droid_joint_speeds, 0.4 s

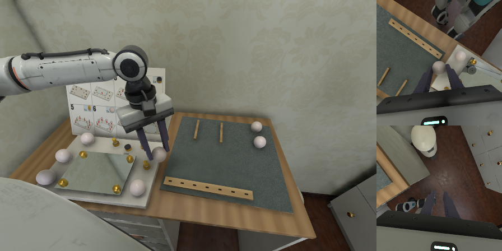R joints 77 84 -79 120 -92 89 57, 356 -384 923, 0 0 -100, -35 -94 0, 27. L joints 91 66 -88 121 99 -88 115, 364 245 957, -7 -13 -99, -86 51 -1, 44. Torso joints 372. Base. Head 26 44. Camera 144 36 1345, 65 31 -70, 44 -90 0

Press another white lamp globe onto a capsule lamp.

[0.00, 0.00, 0.00, 0.00, 0.00, 0.00, 0.00, 0.79, -0.16, 0.38, -0.04, 0.01, -0.12, 0.08, -0.39, 0.74, 0.000, 0.000, 0.000, 0.000, 0.00, 0.00]
